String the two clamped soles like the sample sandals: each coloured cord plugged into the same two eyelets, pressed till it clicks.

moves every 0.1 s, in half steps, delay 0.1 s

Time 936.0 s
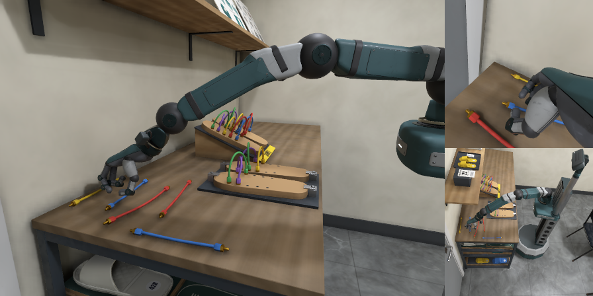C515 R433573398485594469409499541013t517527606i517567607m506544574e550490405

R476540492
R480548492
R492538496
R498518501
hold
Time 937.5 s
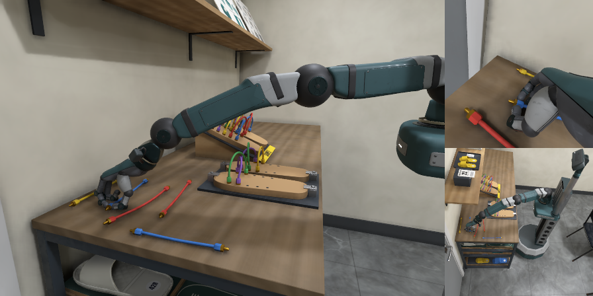C515 R430582397485594469409499541003t517532606i518558608m506544574e549506405

Rt500500501i500499500
Rt500501499i500499498m500500499
Rt501503498i501497497m500500497
Rt501504497i501495497
Rt501504498m500500497
Rt500504498i501494498m500500497
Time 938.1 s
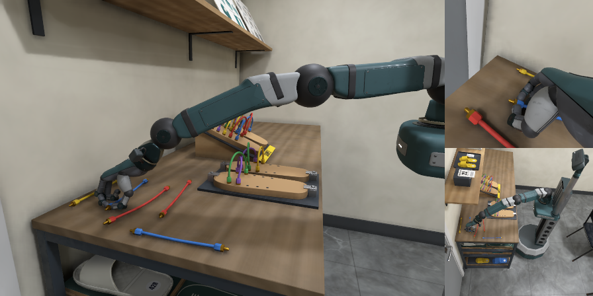C515 R430582397485594469409499541002t518534605i519558607m506544571e549506405

Rt500504499m500500497
Rm500500497
Rt500504498m500500497
hold
R500496500m500500497
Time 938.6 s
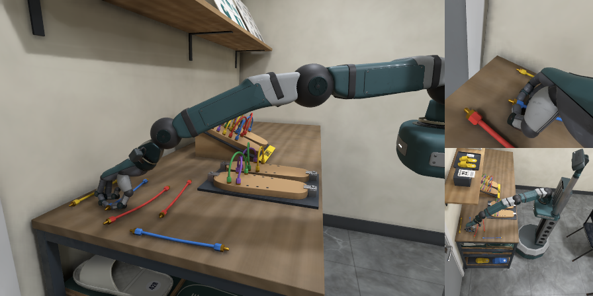C515 R430582397485594469409499541001t518534606i519557607m507544567e549506405

R500486500e501486502
R500472500t500503498i501496498m500500497e500472500
R501460502t499501499i500498499m500501498e500458500
R501452502m500501500e500450500
R500452500m500500502e500452500
